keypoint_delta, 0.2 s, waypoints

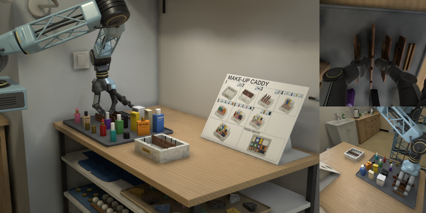R -265 495 2030, 7 100 5, 82 -9 57, 7, tips 0 -16 176, 30 124 157, 0 14 178, -30 124 157. Camera 544, 0 22 97, 100 1 0

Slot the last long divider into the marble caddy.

R500504500496501497504500502t500499500i500501499m500501500r500501499
